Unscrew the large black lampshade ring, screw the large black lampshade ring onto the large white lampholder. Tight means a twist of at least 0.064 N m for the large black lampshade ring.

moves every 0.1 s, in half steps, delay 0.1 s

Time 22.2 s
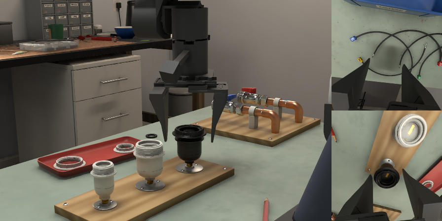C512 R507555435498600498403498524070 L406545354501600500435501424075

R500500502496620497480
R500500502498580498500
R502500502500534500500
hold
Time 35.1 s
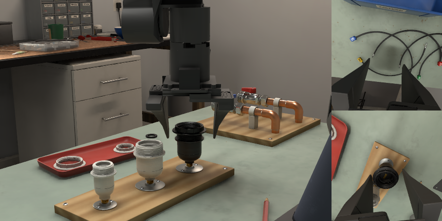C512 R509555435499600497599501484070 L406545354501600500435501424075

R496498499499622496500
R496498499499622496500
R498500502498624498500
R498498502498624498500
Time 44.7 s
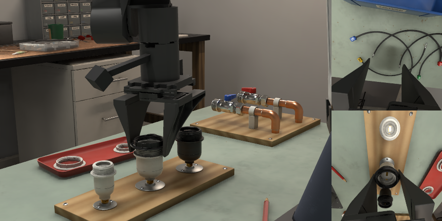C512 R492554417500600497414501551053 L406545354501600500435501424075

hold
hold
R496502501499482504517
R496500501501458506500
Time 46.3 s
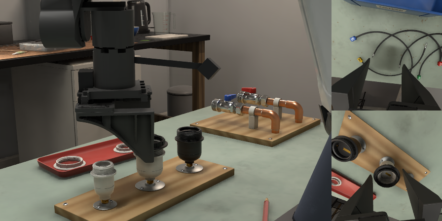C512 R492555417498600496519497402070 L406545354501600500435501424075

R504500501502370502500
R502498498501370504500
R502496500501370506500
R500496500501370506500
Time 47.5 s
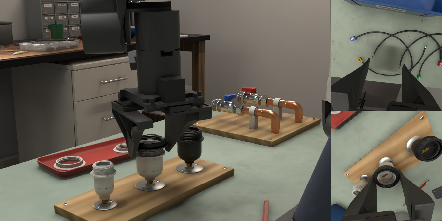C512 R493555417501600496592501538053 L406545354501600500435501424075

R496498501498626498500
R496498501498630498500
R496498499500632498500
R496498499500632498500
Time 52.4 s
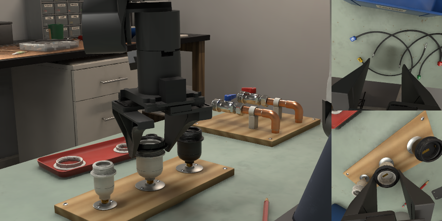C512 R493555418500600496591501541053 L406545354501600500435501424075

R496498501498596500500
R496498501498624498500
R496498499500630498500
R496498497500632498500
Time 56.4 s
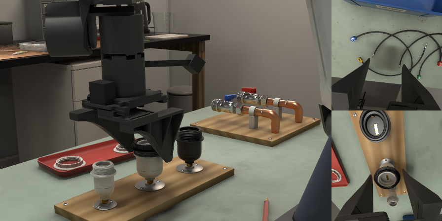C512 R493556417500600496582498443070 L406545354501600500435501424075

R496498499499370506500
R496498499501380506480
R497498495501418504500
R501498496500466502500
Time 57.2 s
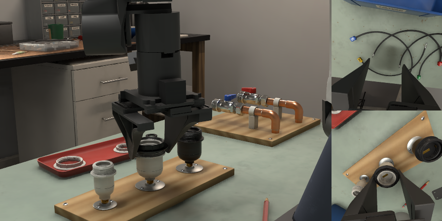C512 R493555417500600496591501541053 L406545354501600500435501424075

R496500501498624498500
R496500501499632496500
R496500497499632496500
R496498497500630498500
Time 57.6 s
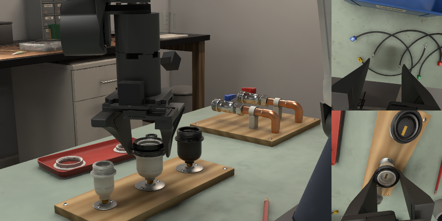C512 R493556417500600496595499468053 L406545354501600500435501424075

R496498497500632498500
R496498497498632498500
R497498495497632495500
R496498497499628496500
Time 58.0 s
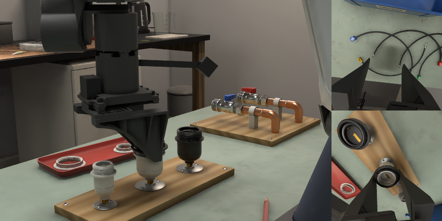C512 R493556417499600496533497406053 L406545354501600500435501424075

R496498497499630496500
R497498495497632495500
R497498495497632495500
R497498495497628495500
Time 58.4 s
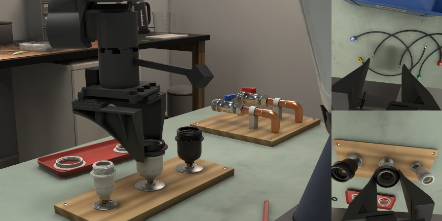C512 R493555418498600497447496415053 L406545354501600500435501424075

R497498495496632497500
R497498495498630498500
R496498497496630497500
R494498497496626497500
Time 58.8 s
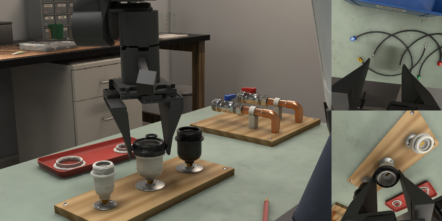C512 R492555418499600498401499487053 L406545354501600500435501424075

R495498495496600499500
R494498497498570502500
R494498497498538502500
hold
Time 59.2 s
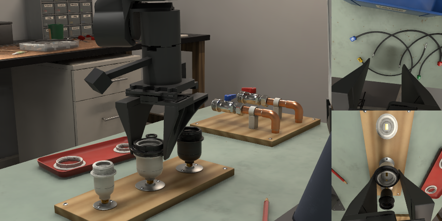C512 R493555418500600497416501554053 L406545354501600500435501424075

hold
R494498497499482504517
R496500497501456506500
R495500495501420506500
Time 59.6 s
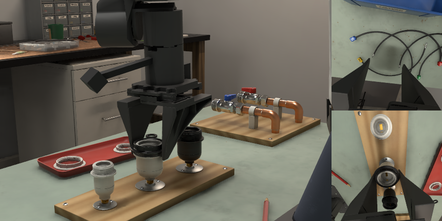C512 R493555418500600497417502556057 L406545354501600500435501424075

R497500495501390506500
R496500497501374506500
R498502502501372504500
R498502500501370504500
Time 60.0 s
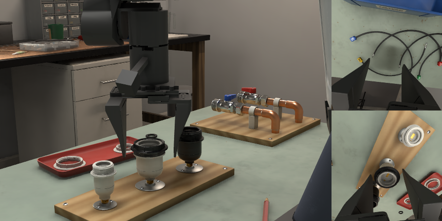C512 R493555417498600497400498492070 L406545354501600500435501424075

R500502498501370504500
R502502498501370504500
R500502498502372502500
R500502498502370502500
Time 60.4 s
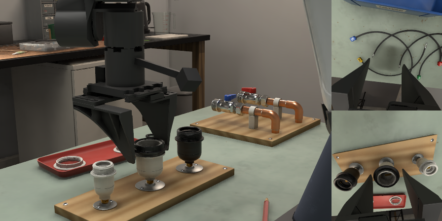C512 R493555417497600496444495417070 L406545354501600500435501424075

R500502498502370502500
R502502500501370504500
R504502499502372502500
R504502499502370502500
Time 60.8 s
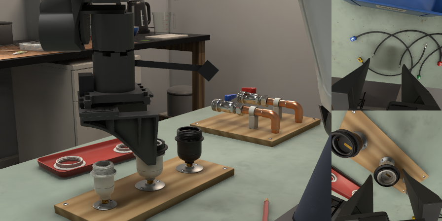C512 R492556417498600496530497405070 L406545354501600500435501424075

R500498498501368504500
R498496500501370506500
R498496500501372506500
R498496500501370506500
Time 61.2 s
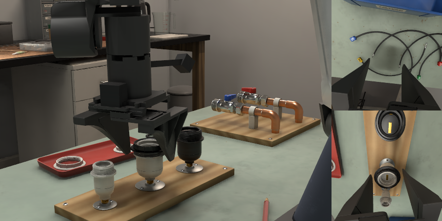C512 R493556417499600496593499464070 L406545354501600500435501424075

R498498500499378506480
R498498498499420504500
hold
R494498497499492504500
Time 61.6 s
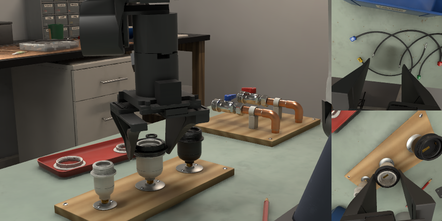C512 R493556418500600496592501539053 L406545354501600500435501424075

R494498497499506504500
R496500501498550502496
R496500501498596500500
R496500501499624496500
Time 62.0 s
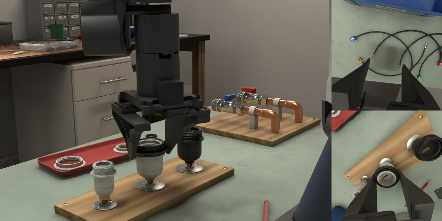C512 R493556417500600496595502531053 L406545354501600500435501424075

R496500501501628496500
R496500499501630496500
R494500497498628498500
R494498497498632498500
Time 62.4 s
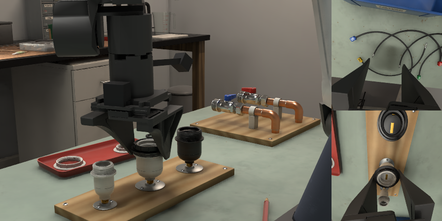C512 R493556418500600496585498448053 L406545354501600500435501424075

R494500499498632498500
R494500497498632498500
R496500497499632496500
R496500497499632496500
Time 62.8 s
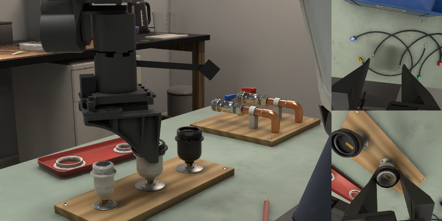C512 R493556418498600496513496401053 L406545354501600500435501424075

R494500497499628496500
R497498495497630495500
R497498495496630497500
R496498497498632498500
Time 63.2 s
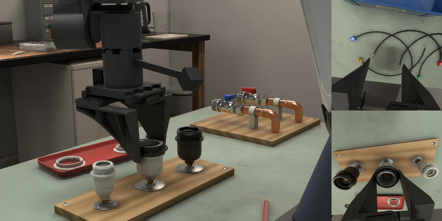C512 R493556418499600497431497428053 L406545354501600500435501424075

R496498497499632496500
R497498495496628497500
R497498495496624497500
R497500495496598499500
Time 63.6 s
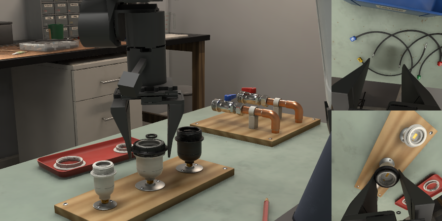C512 R493555418499600497401499511053 L406545354501600500435501424075

R496500499498568502500
R496500499498536502500
hold
R496498497500504502500
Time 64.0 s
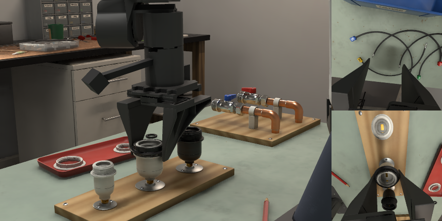C512 R493556418499600497419501558053 L406545354501600500435501424075

hold
hold
R496500499499480504517
R496500497499456504500
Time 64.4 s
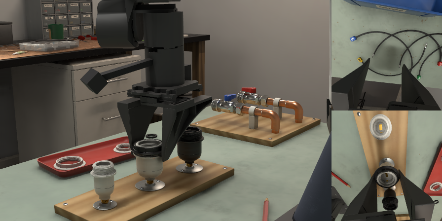C512 R493556418500600497419502559053 L406545354501600500435501424075

R495500495501420504500
R494500499501394506500
R498500502501376506500
R500502500501370504500
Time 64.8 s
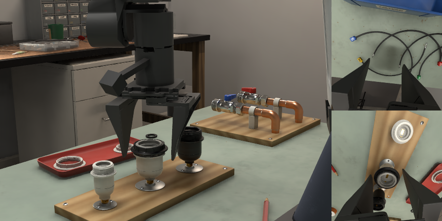C512 R492556417498600497401499514070 L406545354501600500435501424075

R500502500503370505500
R500502498501370504500
R502502498501372504500
R502502500502370502500
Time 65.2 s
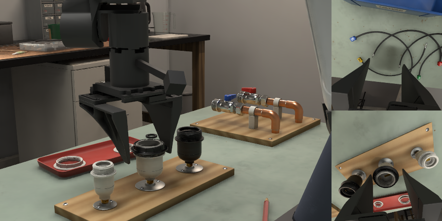C512 R493556417498600496427496432070 L406545354501600500435501424075

R502502498504370503500
R500502498501370504500
R502502500501368504500
R504502503502372502500
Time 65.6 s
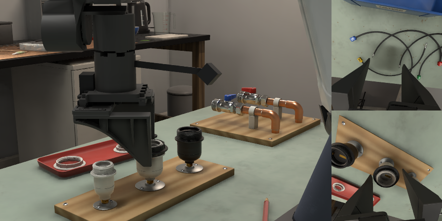C512 R493556417498600496497496400070 L406545354501600500435501424075

R502500500501370504500
R498498500501372506500
R500496500501370506500
R498496500501370506500
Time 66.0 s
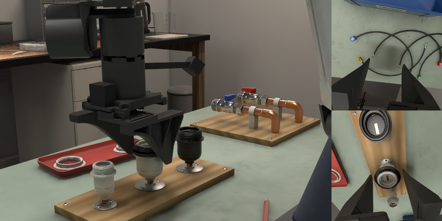C512 R493557417499600496583498444070 L406545354501600500435501424075

R498498498501370506500
R498498498501378506480
R498498498499420504500
R497498495499464504500
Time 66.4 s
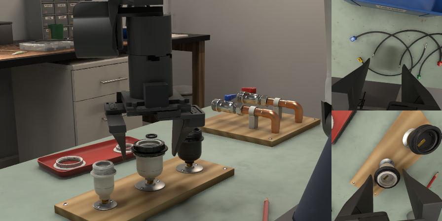C512 R493556418500600496596501527061 L406545354501600500435501424075

hold
R496498501500506502500
R496498501500548500496
R496500497500594500500
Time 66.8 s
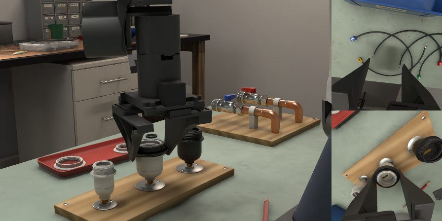C512 R493556418500600496592501540053 L406545354501600500435501424075

R496500499498624498500
R496500501499630496500
R496500497499630496500
R494498497500630498500
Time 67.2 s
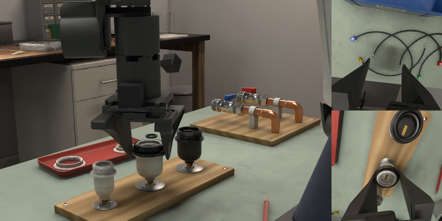C512 R493557417500600496595499467053 L406545354501600500435501424075

R494498497498630498500
R494498497498628498500
R494498497498630498500
R495498495499632496500
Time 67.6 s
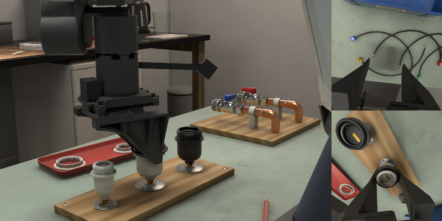C512 R493556418499600496535497406053 L406545354501600500435501424075

R497498495499632496500
R496498497496630497500
R496498497496632497500
R497498495497632495500
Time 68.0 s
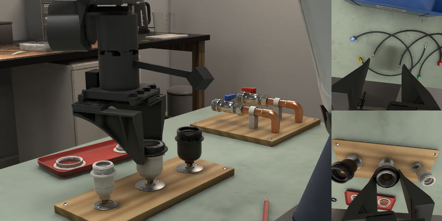C512 R493556418498600497448496415053 L406545354501600500435501424075

R497498495497630495500
R496498497496630497500
R496498497496630497500
R497498495496626497500
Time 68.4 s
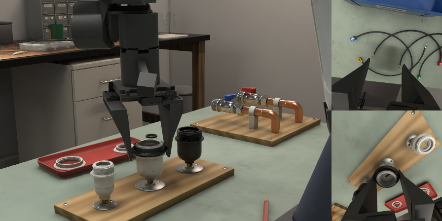C512 R492556418499600497401498487053 L406545354501600500435501424075

R497498495498598498500
R496498499498570500500
R496498499498536502500
hold
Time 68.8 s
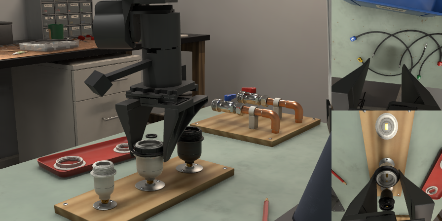C512 R493556418500600497416502554053 L406545354501600500435501424075

hold
R496500497501480504517
R496500497501456504500
R497500493501420504500
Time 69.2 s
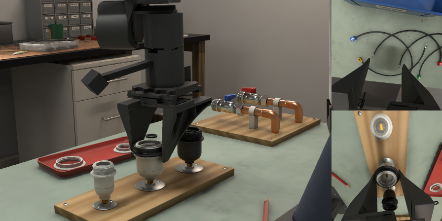C512 R493556418499600497417501556053 L406545354501600500435501424075

R497500495501390504500
R498502500501376504500
R500502500501370504500
R502502498501372504500
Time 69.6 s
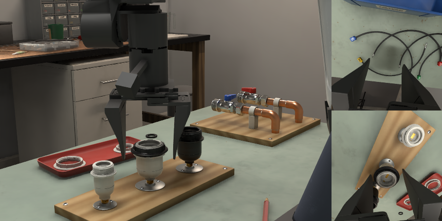C512 R492556417498600497400498491070 L406545354501600500435501424075

R502502498501370504500
R502502500501370504500
R500502500502370502500
R500502500502370502500
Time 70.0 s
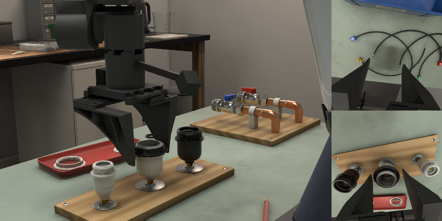C512 R493556417498600496444496417070 L406545354501600500435501424075

R500502498501368504500
R502500498501370504500
R502500498502370502500
R500500498501370504500
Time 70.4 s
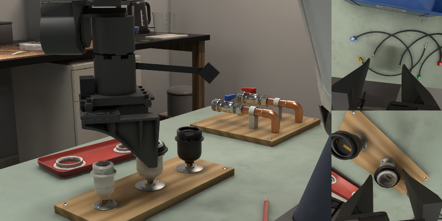C512 R493557417498600496530497405070 L406545354501600500435501424075

R500498500501370506500
R502496500501372506500
R498498500501372506500
R496498499501372506500
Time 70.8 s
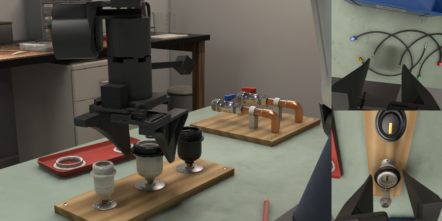C512 R493557418499600496593499464070 L406545354501600500435501424075

R496498497501380506480
R497498495499420504500
R499498496500464502500
hold
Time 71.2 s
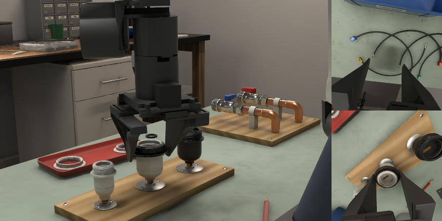C512 R493557418500600496592501538053 L406545354501600500435501424075

R494498499499506504500
R494500499498550502496
R496500499498596500500
R496500501498624498500
